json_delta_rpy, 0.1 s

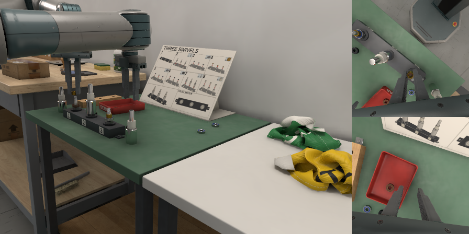R 693 36 70, 4 1 -100, 22 -97 0, 40. L 469 65 110, 0 0 -100, -78 62 0, 16. Base. Camera 47 -940 323, 65 71 -28, 74 -67 4

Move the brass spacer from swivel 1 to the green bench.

{"right": {"position": {"x": 9.3, "y": -21.3, "z": 2.7}, "rotation": {"roll": 0.2, "pitch": -0.5, "yaw": -1.3}}, "left": {"position": {"x": -9.9, "y": -1.8, "z": -10.0}, "rotation": {"roll": 0.3, "pitch": 0.0, "yaw": -4.0}, "grip": 0.00}}
